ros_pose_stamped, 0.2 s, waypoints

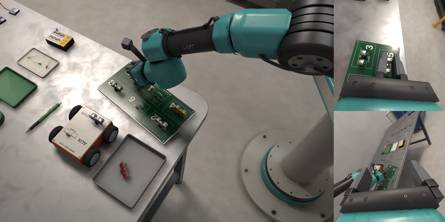R 548 -321 280, 98 6 -20, -7 -83 -56, 94. L 776 -128 69, 55 -57 -61, -72 -69 0, 14. Camera 706 459 783, -3 -51 -86, -100 6 0
right_pose: {position: {x: 0.5480, y: -0.3213, z: 0.2796}, orientation: {x: -0.747, y: 0.210, z: -0.597, w: 0.205}}
right_gripper: {position: 0.0940}
left_pose: {position: {x: 0.7764, y: -0.1276, z: 0.0687}, orientation: {x: 0.827, y: -0.350, z: 0.405, w: 0.173}}
left_gripper: {position: 0.0144}

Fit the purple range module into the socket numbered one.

right_pose: {position: {x: 0.5481, y: -0.3213, z: 0.2796}, orientation: {x: -0.747, y: 0.209, z: -0.596, w: 0.205}}
left_pose: {position: {x: 0.7765, y: -0.1273, z: 0.0713}, orientation: {x: 0.827, y: -0.350, z: 0.405, w: 0.173}}
left_gripper: {position: 0.0003}
